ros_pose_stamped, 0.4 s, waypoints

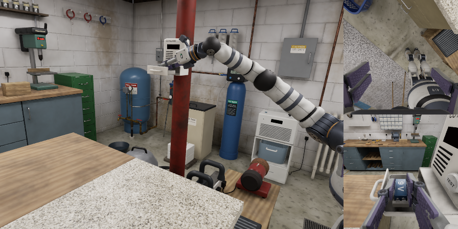R 611 -509 380, 66 -65 -37, -70 -71 -1, 25. L 365 220 227, -12 0 -99, 0 -100 0, 120. Camera 756 445 432, -19 -94 -27, -98 18 4
right_pose: {position: {x: 0.6109, y: -0.5089, z: 0.3801}, orientation: {x: 0.766, y: -0.316, z: 0.519, w: 0.209}}
right_gripper: {position: 0.0248}
left_pose: {position: {x: 0.3649, y: 0.2203, z: 0.2266}, orientation: {x: 0.998, y: 0.001, z: -0.061, w: 0.001}}
left_gripper: {position: 0.1200}

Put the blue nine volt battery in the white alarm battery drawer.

right_pose: {position: {x: 0.6115, y: -0.5098, z: 0.3782}, orientation: {x: 0.766, y: -0.316, z: 0.519, w: 0.208}}
right_gripper: {position: 0.0170}
left_pose: {position: {x: 0.3650, y: 0.2202, z: 0.2258}, orientation: {x: 0.998, y: 0.001, z: -0.062, w: 0.001}}
